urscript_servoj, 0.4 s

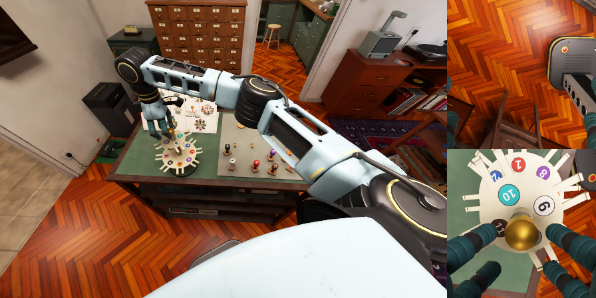R joints 89 4 -79 57 83 -99 -109, 553 -6 235, 0 -1 -100, -95 32 0, 39, tips 19 -27 131, 19 28 131, -19 27 131, -19 -27 131. L joints 37 130 -21 113 -53 97 -85, 292 451 398, 0 0 -100, 0 -100 0, 112, tips 19 66 131, 19 -66 131, -19 -66 131, -19 66 131. Torso joints 749. Base. Head -26 52. Camera 120 -30 621, 55 -27 -79, -44 -90 0
servoj([1.5450, 0.0737, -1.3768, 1.0005, 1.4416, -1.7219, -1.9040]) # right
rq_move(166) # right
set_thumb([0.019, -0.027, 0.131]) # right
set_index([0.019, 0.028, 0.131]) # right
set_middle([-0.019, 0.027, 0.131]) # right
set_ring([-0.019, -0.027, 0.131]) # right
servoj([0.6518, 2.2663, -0.3666, 1.9755, -0.9188, 1.6927, -1.4816]) # left
rq_move(0) # left
set_thumb([0.019, 0.066, 0.131]) # left
set_index([0.019, -0.066, 0.131]) # left
set_middle([-0.019, -0.066, 0.131]) # left
set_ring([-0.019, 0.066, 0.131]) # left
set_torso([0.749])
set_base([0.000, 0.000, 0.0000])
set_head([-0.4512, 0.9158])

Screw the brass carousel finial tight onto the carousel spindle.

servoj([1.5359, 0.1066, -1.3731, 1.0824, 1.4447, -1.7246, -2.4178]) # right
rq_move(212) # right
set_thumb([0.019, -0.017, 0.131]) # right
set_index([0.019, 0.018, 0.131]) # right
set_middle([-0.019, 0.017, 0.131]) # right
set_ring([-0.019, -0.017, 0.131]) # right
servoj([0.6514, 2.2660, -0.3666, 1.9747, -0.9190, 1.6927, -1.4820]) # left
set_base([0.000, 0.000, -0.0002])
